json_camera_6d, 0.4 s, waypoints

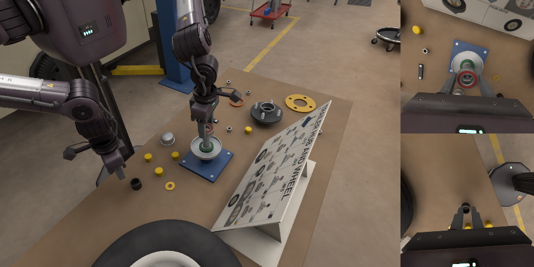R -250 121 694, 4 70 71, -55 -58 60, 19. L 19 -16 722, 3 70 71, -39 66 -64, 51. Base. Camera 664, -4 -71 -71
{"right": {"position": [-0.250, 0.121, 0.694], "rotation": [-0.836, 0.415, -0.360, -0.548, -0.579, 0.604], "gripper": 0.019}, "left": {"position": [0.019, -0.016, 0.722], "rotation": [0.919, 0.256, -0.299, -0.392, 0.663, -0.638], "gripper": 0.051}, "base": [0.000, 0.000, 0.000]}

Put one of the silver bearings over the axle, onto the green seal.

{"right": {"position": [-0.250, 0.121, 0.694], "rotation": [-0.835, 0.416, -0.360, -0.548, -0.579, 0.604], "gripper": 0.019}, "left": {"position": [0.019, 0.001, 0.739], "rotation": [0.919, 0.256, -0.299, -0.392, 0.663, -0.638], "gripper": 0.039}, "base": [0.000, 0.000, 0.000]}
